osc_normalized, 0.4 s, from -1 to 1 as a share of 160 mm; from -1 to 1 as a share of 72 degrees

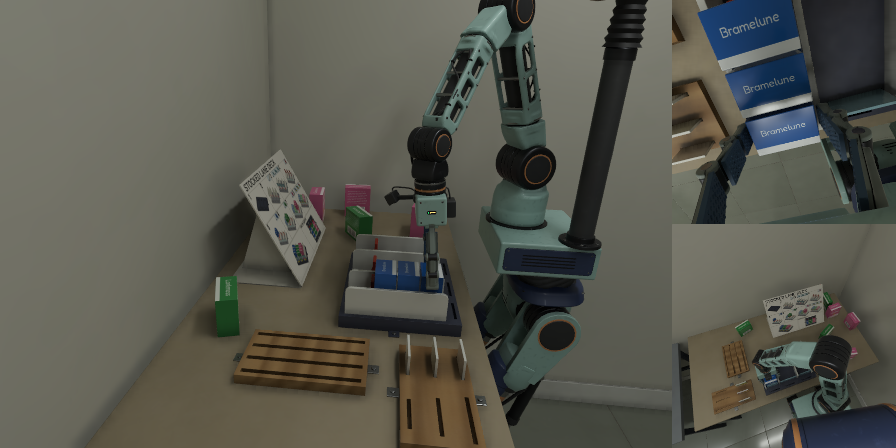R 258 241 107, -10 0 -100, 0 -100 0, 80. Base. Camera 365 1211 570, 10 -93 -35, -99 -11 2

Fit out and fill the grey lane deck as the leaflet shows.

[-0.006, 0.000, 0.075, 0.000, 0.000, 0.000, -0.16, 0.000, 0.000, 0.000]
